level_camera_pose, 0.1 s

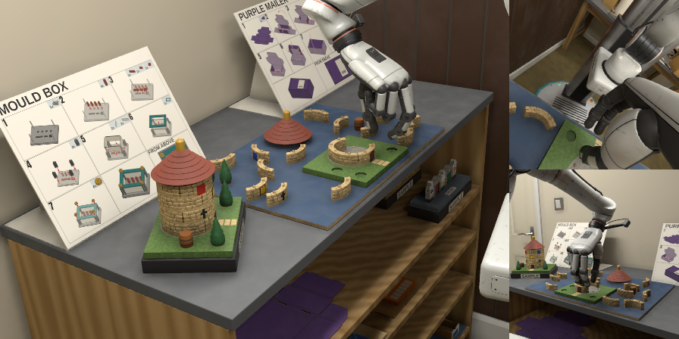R 245 625 1493, -1 100 -1, 80 1 -60, 30, tips 21 41 177, 34 92 178, 9 92 178, -14 58 89, -31 56 80. Base. Camera 708, -3 43 90, 100 6 0
R561656623499600499580501440030t500500500i500500500m500500500r500500500l500500500 B500500500

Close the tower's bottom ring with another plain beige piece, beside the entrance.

R571657633500600499581500441030r500500503l500500502
